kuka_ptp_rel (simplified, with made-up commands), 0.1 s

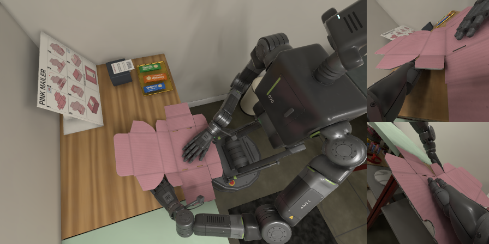R joints -3 15 -41 117 -11 -47 20, 362 9 749, 32 17 -93, 81 46 36, 32, tips 55 104 74, 27 145 94, 4 156 98, -18 147 95, -40 123 85. L joints 49 30 -51 59 103 -53 -71, 572 136 763, 11 -28 -95, -34 89 -31, 28, tips 55 -104 75, 26 -141 101, 4 -153 102, -17 -144 98, -40 -122 85. Torso joints 285. Base. Camera 561 227 1665, -17 -40 -90, -96 29 6

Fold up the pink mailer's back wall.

R: GRIP(17.2)
R: SET_middle({middle_x 0.0, middle_y -1.1, middle_z 1.1})
L: GRIP(28.2)
